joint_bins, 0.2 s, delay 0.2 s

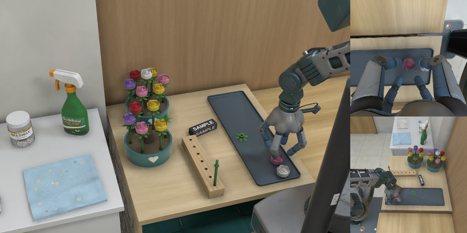R joints 54 -88 -1 140 0 40 -99, 361 2 71, 0 0 -100, -68 73 0, 50, tips 0 -35 157, 35 0 157, 0 34 157, -35 0 157. Torso joints 534. Base. Camera -561 643 1059, 74 -24 -63, -29 -96 2

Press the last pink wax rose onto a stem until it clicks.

127 129 140 132 128 112 128 80 128 128 128 128 128 128 128 128 128 128 128 128 129 128 128 128
